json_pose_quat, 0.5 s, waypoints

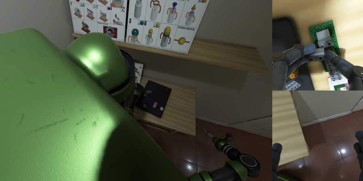R 597 -201 1054, 62 19 -76, 43 -89 13, 126, tips 0 -75 146, 12 74 147, -12 74 147. L 280 460 936, 2 -2 -100, -27 96 -2, 20, tips 0 20 145, 12 -12 144, -12 -22 147. Base. Head 58 59. Camera 68 57 1805, 27 44 -86, 85 -53 0
{"right": {"position": [0.597, -0.201, 1.054], "rotation": [0.018, -0.910, -0.229, -0.345], "gripper": 0.126, "thumb": [0.000, -0.075, 0.146], "index": [0.012, 0.074, 0.147], "middle": [-0.012, 0.074, 0.147]}, "left": {"position": [0.280, 0.460, 0.936], "rotation": [0.011, -0.137, 0.990, -0.009], "gripper": 0.020, "thumb": [0.000, 0.020, 0.145], "index": [0.012, -0.012, 0.144], "middle": [-0.012, -0.022, 0.147]}, "base": [0.000, 0.000, 0.000], "head": [1.017, 1.034]}

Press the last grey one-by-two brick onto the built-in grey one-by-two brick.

{"left": {"position": [0.263, 0.474, 0.930], "rotation": [0.010, -0.210, 0.978, -0.012], "gripper": 0.006, "thumb": [0.000, 0.012, 0.142], "middle": [-0.012, -0.008, 0.142]}}
